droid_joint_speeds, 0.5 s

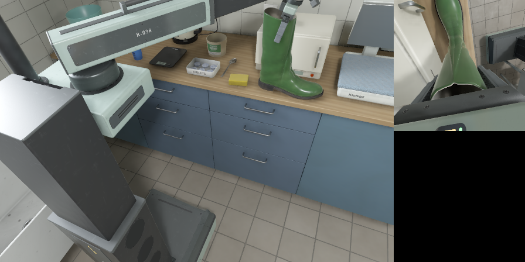R joints 35 312 12 -98 -124, 735 -413 1188, 1 25 -97, -100 1 -1, 93. Torso joints 936. Camera -414 -598 1758, 60 36 -71, 42 -90 -10

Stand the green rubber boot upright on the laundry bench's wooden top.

[0.02, 0.010, 0.00, -0.01, -0.02, 0.00, 0.000]
